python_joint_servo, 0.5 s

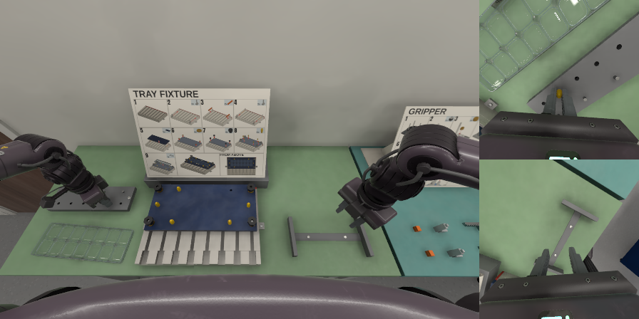R joints 113 79 -127 133 -76 -7 21, 320 -300 136, 0 0 -100, -86 -52 0, 38. L joints 92 74 -124 91 -59 0 61, 409 463 32, 0 0 -100, 71 71 0, 10. Torso joints 822. Base. Head 0 54. Camera 128 1 673, 59 0 -81, 0 -100 0
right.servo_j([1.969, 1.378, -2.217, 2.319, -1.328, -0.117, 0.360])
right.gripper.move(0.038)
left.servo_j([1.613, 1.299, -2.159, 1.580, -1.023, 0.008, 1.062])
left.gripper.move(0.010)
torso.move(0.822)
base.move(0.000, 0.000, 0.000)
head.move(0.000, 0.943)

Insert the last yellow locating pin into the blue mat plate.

right.servo_j([1.969, 1.382, -2.218, 2.321, -1.329, -0.119, 0.359])
left.servo_j([1.664, 1.343, -2.126, 1.628, -1.106, -0.004, 1.078])
left.gripper.move(0.000)
